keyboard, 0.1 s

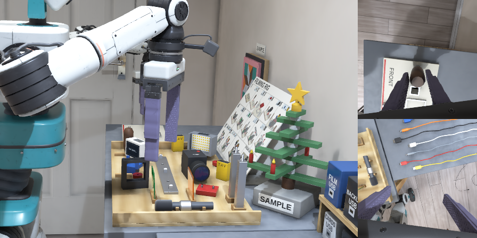R -19 283 947, 0 100 0, -24 0 -97, 128. L -102 460 2009, 0 100 0, 92 0 39, 41. Base. Camera 535, 1 24 97, 100 -5 0

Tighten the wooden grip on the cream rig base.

L> q11
